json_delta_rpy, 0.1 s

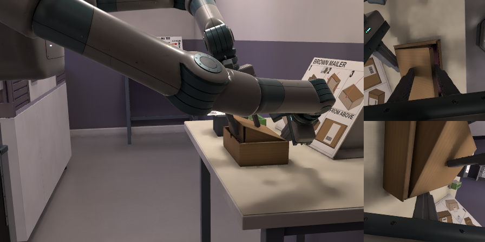R 741 74 46, -4 78 -62, -3 62 79, 0. L 629 62 96, 31 2 -95, -95 -4 -31, 54. Base. Camera 375 -1050 350, 6 98 -20, 100 -7 -2

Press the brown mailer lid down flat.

{"right": {"position": {"x": 0.1, "y": 0.6, "z": -0.1}}, "left": {"position": {"x": -0.2, "y": 0.3, "z": -0.8}, "rotation": {"roll": 0.3, "pitch": 1.8, "yaw": 0.0}, "grip": 0.41}}
